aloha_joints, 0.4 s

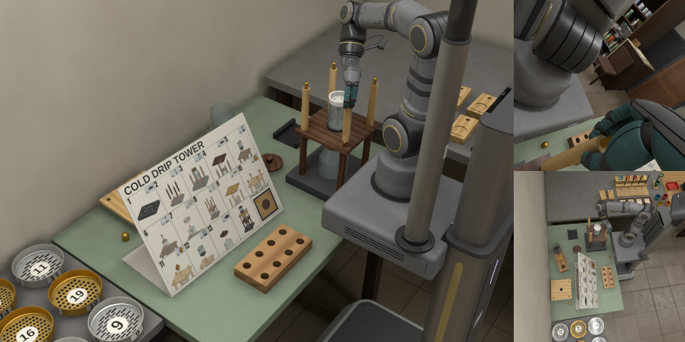R joints 23 -12 -5 124 22 101 -149, 244 -33 329, 1 7 -100, -48 88 5, 14, tips 13 26 104, 18 52 104, 4 53 105. Torso joints 574. Base. Camera -425 1202 1237, 48 -61 -63, -79 -61 -1
[0.395, -0.210, -0.091, 2.172, 0.383, 1.758, -2.602, 0.17, 0.013, 0.026, 0.104, 0.018, 0.052, 0.104, 0.004, 0.053, 0.105, 0.574, 0.000, 0.000, 0.000]

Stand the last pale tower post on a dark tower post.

[0.394, -0.191, -0.096, 2.217, 0.380, 1.699, -2.633, 0.00, 0.014, 0.034, 0.102, 0.018, 0.048, 0.103, 0.004, 0.052, 0.104, 0.574, 0.000, 0.000, 0.000]
